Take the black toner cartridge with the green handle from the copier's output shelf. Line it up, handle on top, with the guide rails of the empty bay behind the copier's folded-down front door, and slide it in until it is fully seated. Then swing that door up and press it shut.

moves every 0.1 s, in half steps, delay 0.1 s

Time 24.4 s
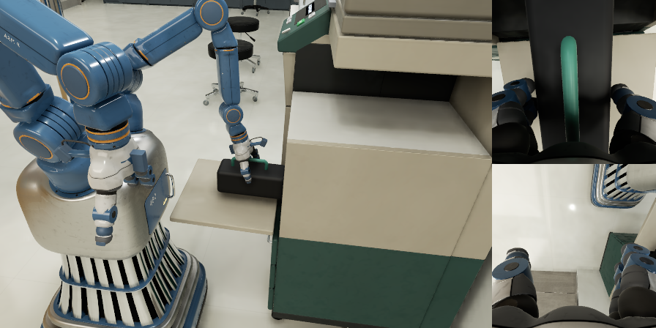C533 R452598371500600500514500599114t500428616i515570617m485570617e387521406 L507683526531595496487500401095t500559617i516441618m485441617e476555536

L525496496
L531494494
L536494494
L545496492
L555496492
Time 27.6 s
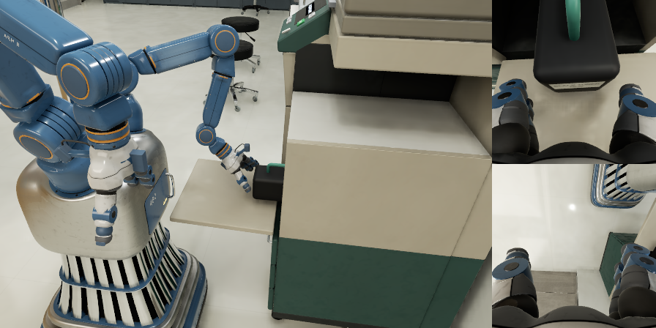C533 R452598371500600500514500599114t500428616i515570617m485570617e387521406 L507693527570571490486500401114t500571616i515429618m485429617e482581552

L554500491
L565498489
L571498490i500501500
L571498490
L571498490
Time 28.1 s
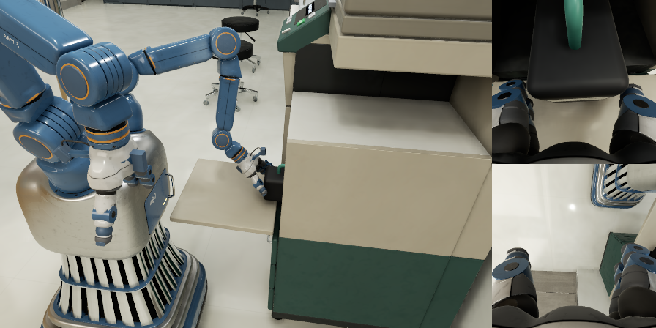C533 R452598371500600500514500599114t500428616i515570617m485570617e387521406 L523694525570570490486500401114t500572615i515429618m485429618e483580548

L568498490i500500499
L567498491
L561498490t500499501
L548500490i501500500
L533500494
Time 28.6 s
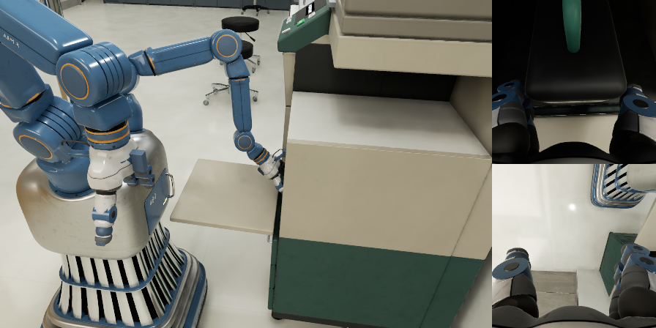C533 R452598371500600500514500599114t500428616i515570617m485570617e387521406 L541694522570570490486500401114t500572615i515430617m485429618e485582544

L524498499t500498500
L520500500
L516500498
L513498497i501501501
Lt500497502
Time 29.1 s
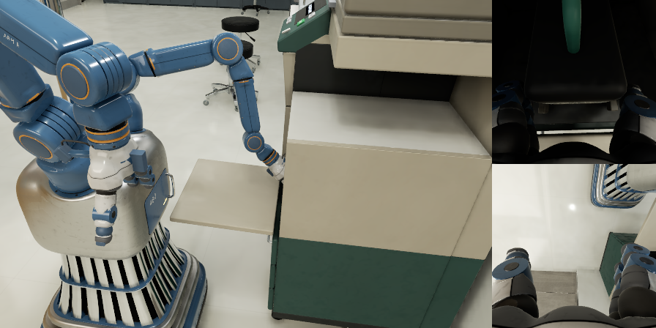C533 R452598371500600500514500599114t500428616i515570617m485570617e387521406 L546694521570571490486500401114t500571615i515429617m485429618e485583542

Lt500495503
Lt500493504i502503502
Lt500493503
Lt500492503i502505502
Lt500491504i503506503
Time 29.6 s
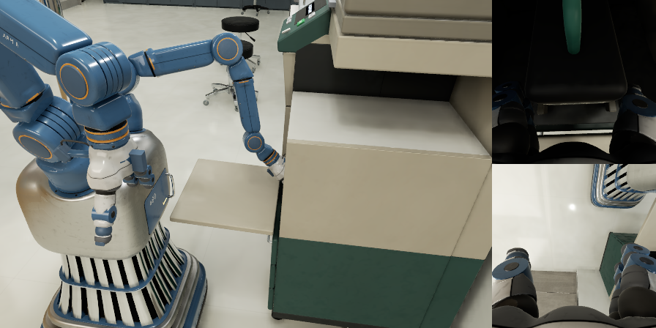C533 R452598371500600500514500599114t500428616i515570617m485570617e387521406 L546694521570570490486499401114t500570616i514427616m485429618e485583543

L506500501t500491504i503507503
L491498505t500491503
L471496508i503507503e497486500
L440494511
L416492516500502500500i500502501
L397494525499506496500t500506498i498498499
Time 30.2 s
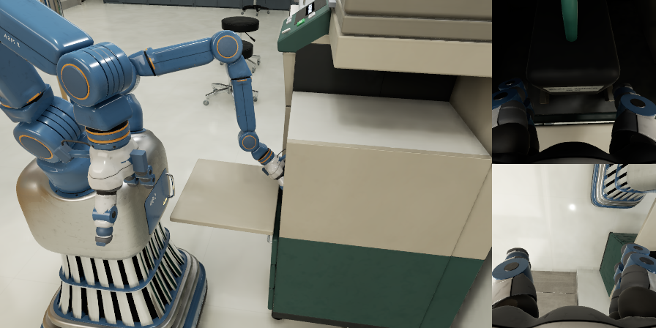C533 R452598371500600500514500599114t500428616i515570617m485570617e387521406 L540693522570570490486500401109t500563619i517432618m485429618e484581544

L386498534498510491500t500509497i498497499
L380498541496512488500t500509497e478516569
L374500546494514487500t500506498e474526574
L371500546493516485500e468540579
L371500546493516485500
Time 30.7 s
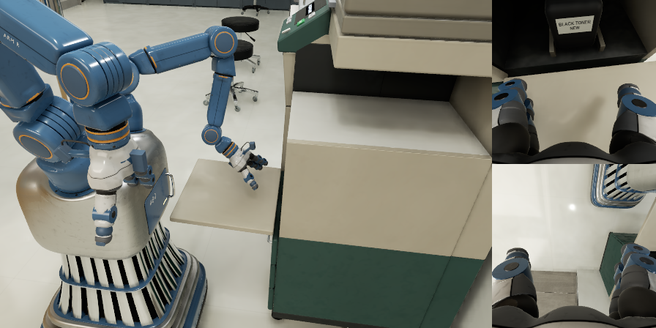C533 R452598371500600500514500599114t500428616i515570617m485570617e387521406 L505692533575563480476499403114t500571616i516430618m485429618e477585564

R500498500 L374500546493516485500
L372502548493516485500
L372502548493516485500e445564569
L372500548493516485500
L372502548493518485500
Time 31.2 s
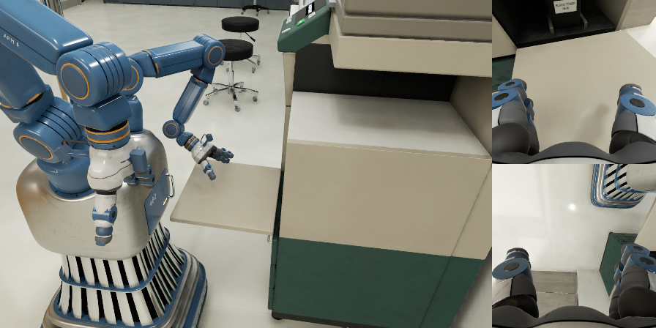C533 R452598371500600500514500599114t500428616i515570617m485570617e387521406 L470692546579550466462498408114t500572616i516430617m485429618e462600584

L370502549493518485500
L370502549493516485500e420562548
L377508544493514485500e410550548
L400536535496512488500e404554540
L429568526498510491500
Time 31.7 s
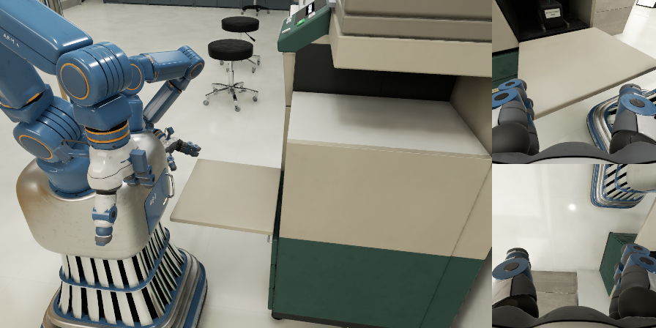C533 R452598371500600500514500599114t500428616i515570617m485570617e387521406 L436694558579537452448499414114t500572616i516430617m485429618e438615598

L464592513
L492602503
L514600499500500500500
L532588495
L557554491
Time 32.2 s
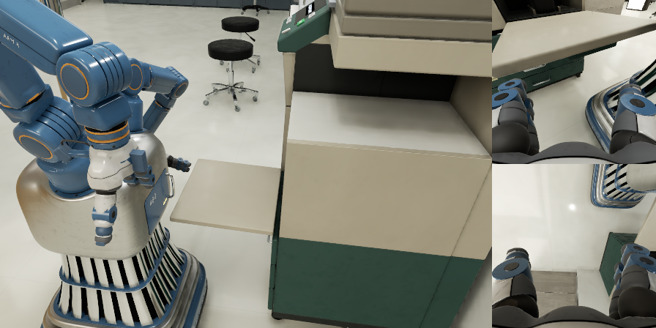C533 R452598371500600500514500599114t500428616i515570617m485570617e387521406 L431719560579533448445500416114t500572616i516430617m485429618e429636594

L574514490
L562476492
L538448493
L520430497
L516420498
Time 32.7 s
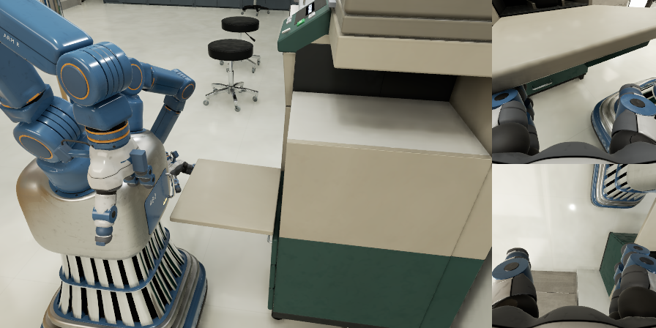C533 R452598371500600500514500599114t500428616i515570617m485570617e387521406 L445716558579534449446500416114t500572616i513430618m485429618e439627594

L523406497
L530396496e542406502
L541390493i504499500e549396492
L549390492i504499499
L558394490i505499499
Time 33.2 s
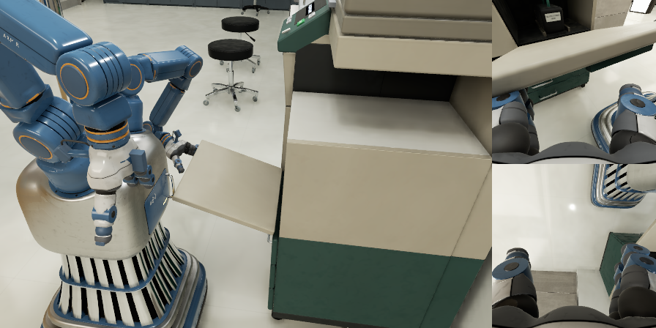C533 R452598371500600500514500599114t500428616i515570617m485570617e387521406 L452690557579534450447500415114t500572616i513429618m485429618e448602594

L564398490
L571400490
L577406488i506498499
L583412486
L590418485i507498500
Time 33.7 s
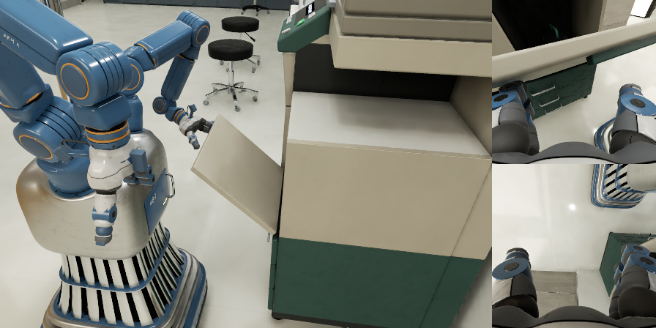C533 R452598371500600500514500599114t500428616i515570617m485570617e387521406 L470664555579535449446499416114t500572616i513430617m485429618e455569584

L596424486
L598432486
L598444486i507499499e501438446
L597454484e504456451
L591466487i505500499
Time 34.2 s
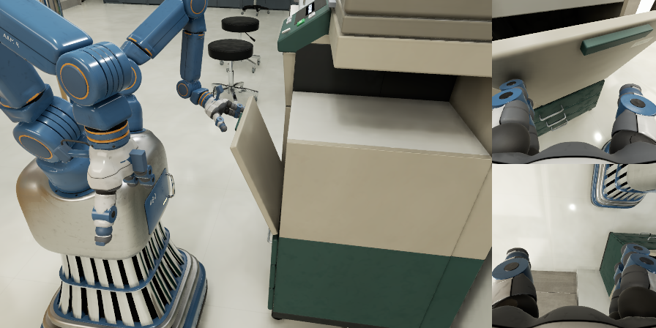C533 R452598371500600500514500599114t500428616i515570617m485570617e387521406 L496646551579534449445499416114t500572616i517428617m485429618e455549569

L583474488
L568482490i503498498
L557488491i502498497
L542494492i501497496
L532496495i501497496
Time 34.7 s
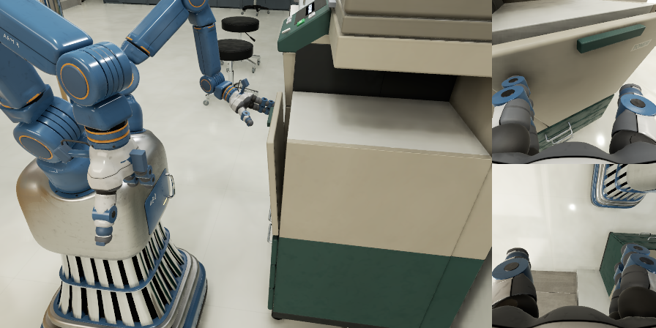C533 R452598371500600500514500599114t500428616i515570617m485570617e387521406 L516640548579534449445500416114t500572616i520430618m485429618e457547563

L525498496i498498497
L525500496
L526500495i499500500
L523502494i499500501
L518502496i498501502
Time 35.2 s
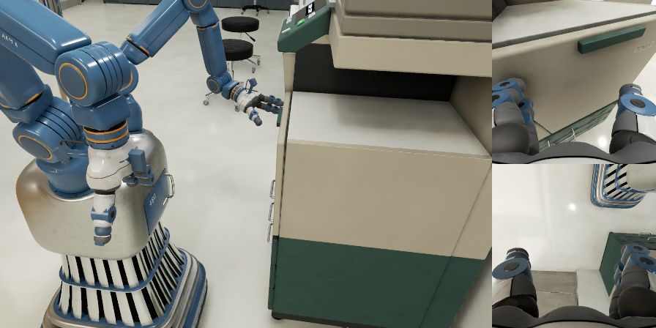C533 R452598371500600500514500599114t500428616i515570617m485570617e387521406 L521640548580534450447501415114t500572616i517430615m485429618e458548562

hold
hold
Li498498501
L509504495i498497500
L496504498i498496499
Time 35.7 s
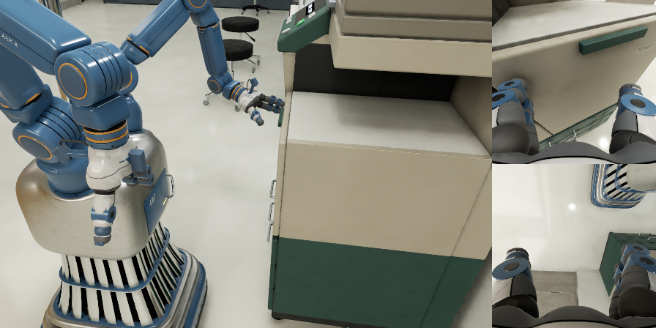C533 R452598371500600500514500599114t500428616i515570617m485570617e387521406 L521639548581533451448501415114t500572616i515431618m485429618e458548562

L474504503
L441504509i500498499
L417500512i501500500
L413500513
L419500513i501501501
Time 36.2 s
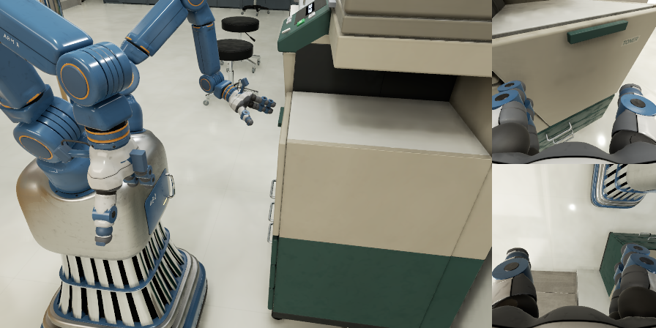C533 R452598371500600500514500599114t500428616i515570617m485570617e387521406 L508640549579534449446500416114t500572616i514428617m485429618e453546566

L436500510e484494512
L457500506e492498506
L480500503
Li500501500
L500500500
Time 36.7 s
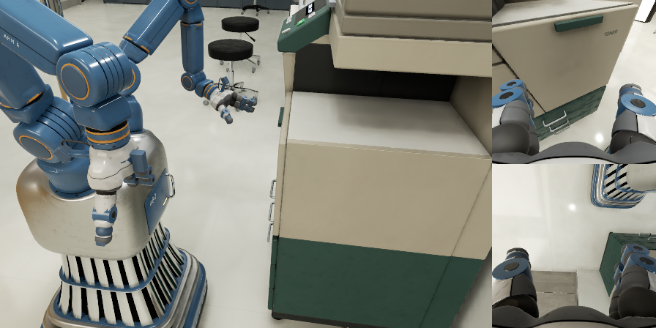C533 R452598371500600500514500599114t500428616i515570617m485570617e387521406 L496640551579534449445500416114t500572616i515429618m485429618e450545568

hold
L500500500
hold
hold
Li500497498
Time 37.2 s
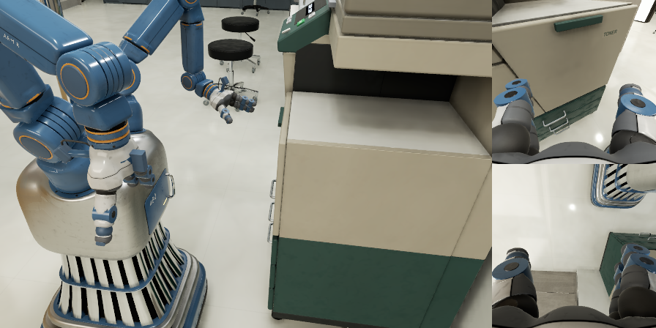C533 R452598371500600500514500599114t500428616i515570617m485570617e387521406 L496640551579534449445500416114t500572616i515432619m485429618e450545568

hold
hold
hold
hold
hold
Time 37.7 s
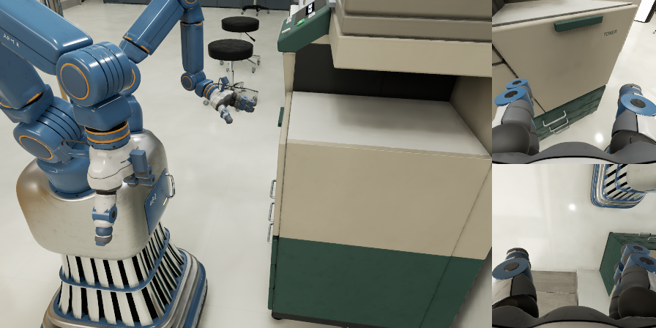C533 R452598371500600500514500599114t500428616i515570617m485570617e387521406 L496640551579534449445500416114t500572616i515433619m485429618e450545568

hold
hold
hold
hold
hold
hold
hold
hold
hold
Li500497498
hold
hold
hold
hold
hold
hold
hold
hold
hold
hold
Li500497498
Li500497498
Li500497498
hold
hold
hold
hold
hold
hold
hold
hold
hold
hold
hold
hold
hold
hold
Li500497498
Li500497498
Li500497498
hold
hold
hold
hold
hold
hold
hold
hold
hold
hold
hold
hold
hold
hold
Li500497498
Li500497498
Li500497498
hold
hold
hold
hold
hold
hold
hold
hold
hold
hold
hold
hold
hold
hold
Li500497498
Li500497498
Li500497498
hold
hold
hold
hold
hold
hold
hold
hold
hold
hold
hold
hold
hold
hold
Li500497498
Li500497498
Li500497498
hold
hold
hold
hold
hold
hold
hold
hold
hold
hold
hold
hold
hold
hold
Li500497498
Li500497498
Li500497498
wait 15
Li500497498
Li500497498
Li500497498
hold
hold
hold
hold
hold
hold
hold
hold
hold
hold
hold
hold
hold
hold
Li500497498
Li500497498
Li500497498
done
